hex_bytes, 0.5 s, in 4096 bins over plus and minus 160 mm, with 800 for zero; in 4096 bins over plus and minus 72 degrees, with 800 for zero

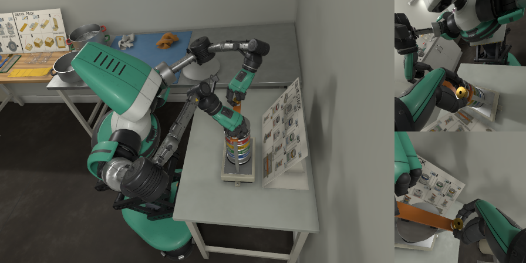R 12 787 634, -1 100 1, 93 1 -37, 23, tips 15 28 124, 23 67 125, 6 65 124, -10 43 56, -22 42 51. L 39 790 804, -1 100 -3, 78 2 63, 24, tips 14 -27 125, 24 -66 125, 6 -66 125, -10 -43 56, -22 -42 51. Base. Camera 1113, -12 76 64, 99 16 0

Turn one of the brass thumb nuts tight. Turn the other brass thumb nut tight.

80D8058028037FC307AE67E373182B80788B8157FF85D80D80080080080080080080F7F97FA7F1809303ADE7DC8A481C80A79C80C800797816800800800800800800800800800
